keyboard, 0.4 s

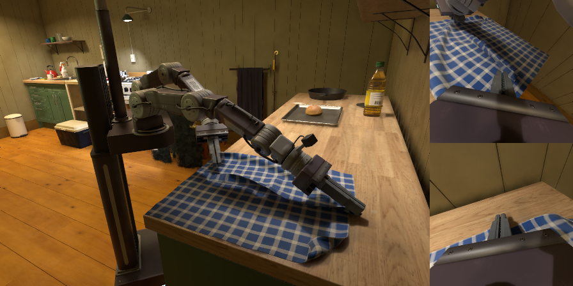R 310 362 498, 70 47 -53, -60 -1 -80, 2. L -12 353 759, 11 55 -83, -99 0 -14, 4. Camera 1297, -2 35 94, 100 5 0

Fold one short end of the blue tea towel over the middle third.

R> a3 r5 w2 z14 L> d1 r3 w3 z3
